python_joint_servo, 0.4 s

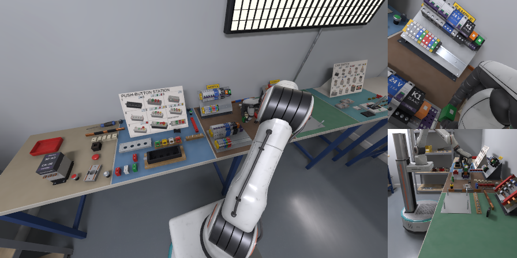R joints 49 33 85 29 47 -84, 597 -445 960, 1 -1 -100, 100 -7 1, 11, tips 21 44 176, 22 89 178, 9 64 89, -14 60 80, -31 59 72. Torso joints 518. Base. Head -19 45. Camera 19 128 1588, 67 -23 -71, -32 -95 0
arm.servo_j([0.849, 0.580, 1.488, 0.498, 0.821, -1.466])
arm.gripper.move(0.011)
arm.move_thumb(0.021, 0.044, 0.176)
arm.move_index(0.022, 0.089, 0.178)
arm.move_middle(0.009, 0.064, 0.089)
arm.move_ring(-0.014, 0.060, 0.080)
arm.move_little(-0.031, 0.059, 0.072)
torso.move(0.518)
base.move(0.000, 0.000, 0.000)
head.move(-0.329, 0.784)

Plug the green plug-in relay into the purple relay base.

arm.servo_j([0.848, 0.583, 1.489, 0.504, 0.825, -1.469])
arm.gripper.move(0.000)
arm.move_thumb(0.022, 0.054, 0.174)
arm.move_index(0.023, 0.080, 0.175)
arm.move_ring(-0.014, 0.061, 0.079)
arm.move_little(-0.030, 0.059, 0.072)
head.move(-0.327, 0.784)
